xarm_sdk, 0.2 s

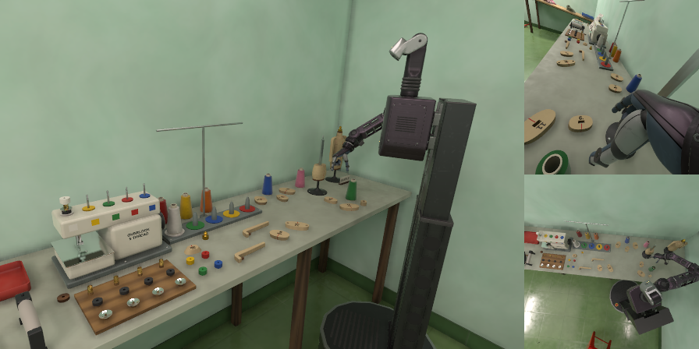R 306 -330 154, -16 30 -94, 85 53 2, 48, tips 13 -2 105, 13 81 105, 5 37 63, -8 34 55, -18 33 50. Base. Camera 91 1348 625, 34 -89 -30, -93 -37 5
arm.set_servo_cartesian([305.6, -330.2, 154.4, 178.8, -19.7, 122.2])
arm.set_gripper_position(509)
arm.move_thumb(13.1, -2.1, 104.5)
arm.move_index(12.5, 81.0, 105.5)
arm.move_middle(5.2, 36.6, 62.5)
arm.move_ring(-8.2, 33.7, 55.3)
arm.move_little(-17.9, 33.0, 50.0)
base.move(0.0, 0.0, 0.0)

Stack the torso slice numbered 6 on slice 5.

arm.set_servo_cartesian([314.7, -290.7, 112.7, 178.9, -16.1, 138.2])
arm.set_gripper_position(510)
arm.move_thumb(13.0, -2.1, 104.5)
arm.move_middle(5.2, 36.7, 62.6)
arm.move_little(-17.7, 33.1, 50.1)
